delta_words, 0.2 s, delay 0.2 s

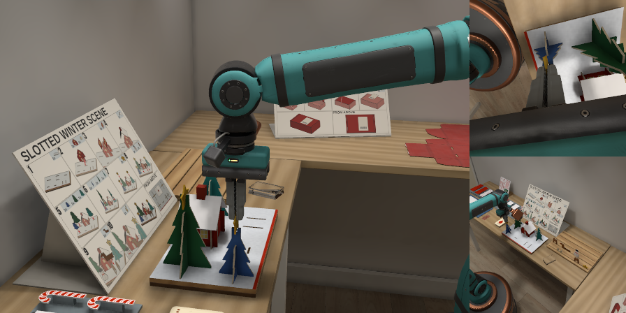R 3 400 839, 1 100 0, -98 1 19, 2. Base. Camera 548, 0 33 94, 100 0 0

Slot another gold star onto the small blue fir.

R down 18 away 1 tipaway 0 close 2 B500500500
